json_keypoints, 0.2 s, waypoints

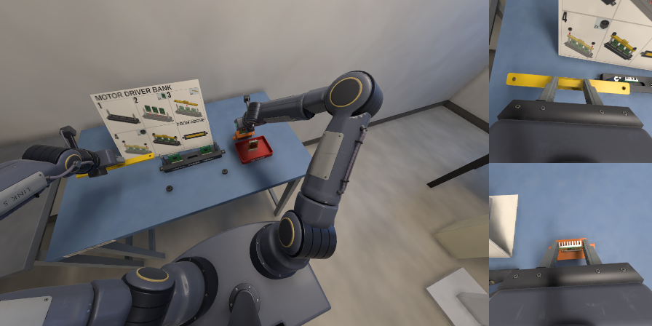R 610 -232 68, 59 0 -81, -1 -100 -1, 47. L 512 305 160, 57 0 -82, 0 -100 0, 49. Base. Camera 40 -24 646, 52 -19 -83, -35 -94 0
{"right": {"points": [539.1, -231.8, 164.7, 610.6, -198.5, 68.3, 610.0, -265.3, 67.9]}, "left": {"points": [443.4, 305.5, 258.1, 512.3, 270.7, 159.9, 512.5, 340.0, 159.9]}, "base": [0.0, 0.0, 0.000]}

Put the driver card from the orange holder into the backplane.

{"right": {"points": [539.9, -232.6, 173.9, 611.3, -204.4, 77.4, 610.7, -261.1, 77.1]}, "left": {"points": [443.1, 305.3, 258.5, 512.1, 275.5, 160.4, 512.3, 335.0, 160.4]}}
